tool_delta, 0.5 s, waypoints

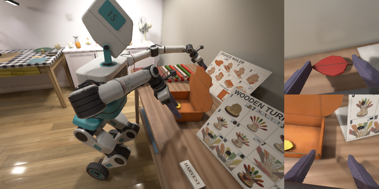R 181 466 546, 57 82 -1, -3 1 -100, 82. L 578 503 1198, 70 70 11, 15 0 -99, 103. Base. Camera 585, 0 56 83, 100 0 0

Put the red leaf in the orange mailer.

R499621516466492558497 L444496314497500502490 B500500500
